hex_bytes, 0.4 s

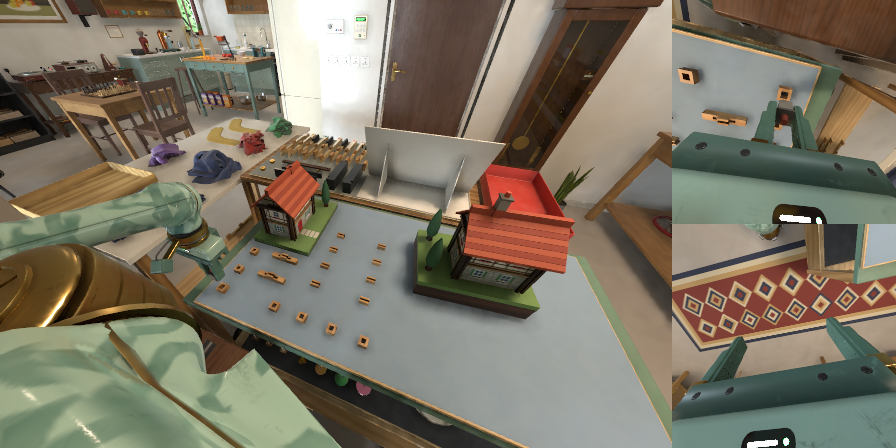R 476 293 -275, 1 100 0, 35 0 94, 110. L -296 452 326, 0 100 0, -93 0 36, 21. Base. Head 39 42. Camera 537, 0 67 74, 100 0 0

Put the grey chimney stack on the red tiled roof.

80080080080080080000062E8035A1800800800FFF800800800800800
